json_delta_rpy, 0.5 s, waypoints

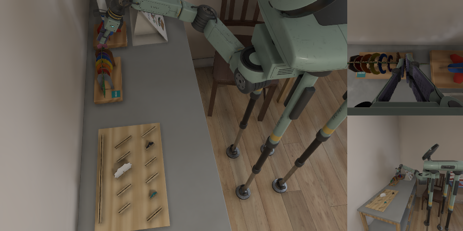R 828 -346 180, 54 1 -84, 2 -100 0, 2. Base. Camera 596 688 1065, -4 -55 -84, -99 11 -2

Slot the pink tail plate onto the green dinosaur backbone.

{"arm": {"position": {"x": 0.1, "y": 0.0, "z": -17.2}, "grip": 0.00}, "base": {"forward": -0.1, "left": 0.0, "turn_left": 0.0}}
